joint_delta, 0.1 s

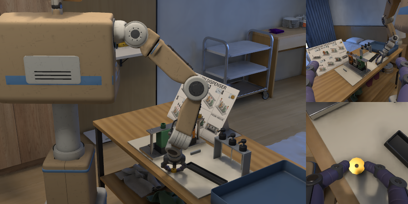R joints -16 55 -88 79 52 -15 162, 102 -433 846, 57 -1 -82, -2 -100 0, 22, tips 0 -20 146, 0 18 147. L joints 42 43 -34 81 -77 48 107, 364 152 1261, -13 -99 -7, -99 14 -7, 126, tips 0 75 146, 0 -74 147. Torso joints 750. Base. Camera -1429 -368 1784, 93 2 -37, 2 -100 0

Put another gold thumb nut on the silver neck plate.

R501504498508500499493484t500518492i500476489 B500500500
